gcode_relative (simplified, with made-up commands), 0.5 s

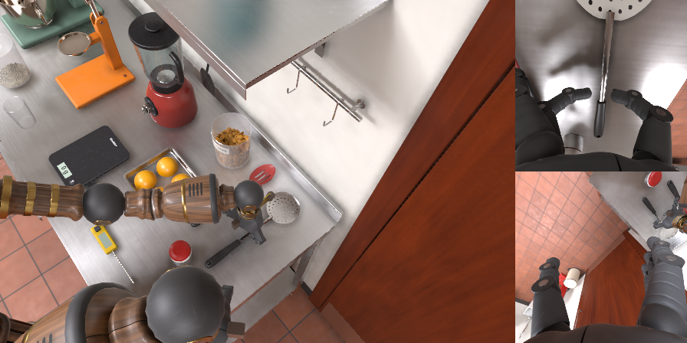R 666 39 503, 0 0 -100, 0 100 0, 126, tips 0 -75 145, 23 74 147, 0 74 147, -23 74 147. L 691 403 28, 0 0 -100, 70 -71 0, 26, tips 0 23 129, 23 -103 129, 0 -21 130, -23 -102 129. Camera 733 -36 1140, -3 50 -86, 99 10 3

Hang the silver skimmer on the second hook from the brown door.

T2 G91 G1 X1.5 Y0.7 Z-6.2 A0.0 B0.0 C0.0 S25.7
